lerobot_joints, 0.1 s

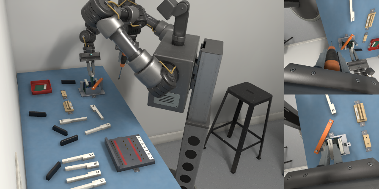R joints 114 16 -123 92 -43 41 -133, 520 -75 120, -25 34 -91, 80 60 0, 11. L joints 132 6 -81 134 -66 19 151, 316 -14 268, 21 -23 -95, 96 22 16, 29. Torso joints 690. Base. Camera -78 1337 892, 17 -85 -50, -96 -25 9
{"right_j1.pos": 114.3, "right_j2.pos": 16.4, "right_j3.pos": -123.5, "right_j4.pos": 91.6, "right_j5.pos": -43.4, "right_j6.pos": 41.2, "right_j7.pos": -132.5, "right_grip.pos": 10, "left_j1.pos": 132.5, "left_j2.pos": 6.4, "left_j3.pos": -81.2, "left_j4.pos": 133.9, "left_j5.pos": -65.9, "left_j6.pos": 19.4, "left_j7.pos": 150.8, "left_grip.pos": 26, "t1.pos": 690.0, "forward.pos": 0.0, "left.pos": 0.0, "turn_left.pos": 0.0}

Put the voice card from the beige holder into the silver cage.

{"right_j1.pos": 113.8, "right_j2.pos": 16.4, "right_j3.pos": -123.6, "right_j4.pos": 91.6, "right_j5.pos": -43.2, "right_j6.pos": 40.8, "right_j7.pos": -132.7, "right_grip.pos": 0, "left_j1.pos": 132.5, "left_j2.pos": 6.4, "left_j3.pos": -81.1, "left_j4.pos": 133.9, "left_j5.pos": -65.9, "left_j6.pos": 19.4, "left_j7.pos": 150.9, "left_grip.pos": 0, "t1.pos": 690.0, "forward.pos": 0.0, "left.pos": 0.0, "turn_left.pos": 0.0}
